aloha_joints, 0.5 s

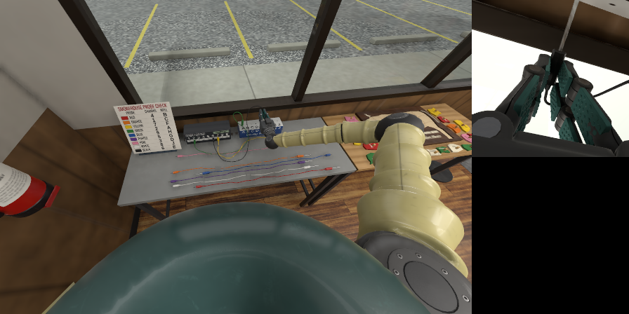R joints 79 47 61 99 143 -63 -49, 895 -255 162, 100 5 0, -5 100 0, 13. Torso joints 810. Base. Head -6 55. Camera 121 -8 827, 57 -6 -82, -10 -99 0
[1.374, 0.822, 1.061, 1.730, 2.488, -1.098, -0.863, 0.11, 0.810, 0.000, 0.000, 0.000, -0.100, 0.964]

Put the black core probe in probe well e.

[1.369, 0.819, 1.059, 1.723, 2.482, -1.101, -0.857, 0.00, 0.810, 0.000, 0.000, 0.000, -0.102, 0.963]
